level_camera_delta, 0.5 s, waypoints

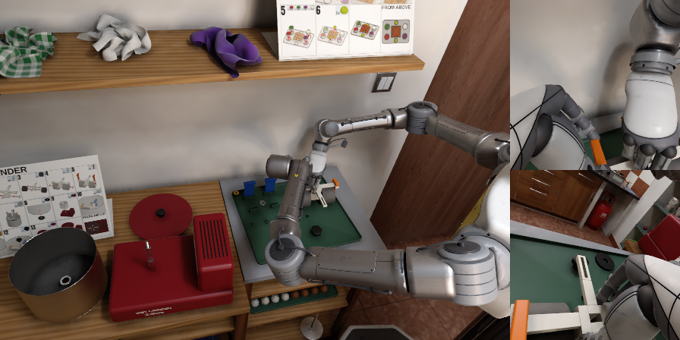R 315 1003 1014, 4 100 -4, -35 -2 -94, 18, tips 15 28 133, 17 77 135, 7 48 68, -11 46 60. L 228 932 993, 54 83 12, 26 -2 -97, 18, tips 15 -26 134, 17 -73 135, 7 -49 68, -11 -46 60. Base. Camera 1915, 5 67 74, 100 -7 0

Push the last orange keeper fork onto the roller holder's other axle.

R500496500500500500485t505541482i506457481m500500500r500499501 L500527499501500501485t501480495i503518494m500501501r500501501 B500500500
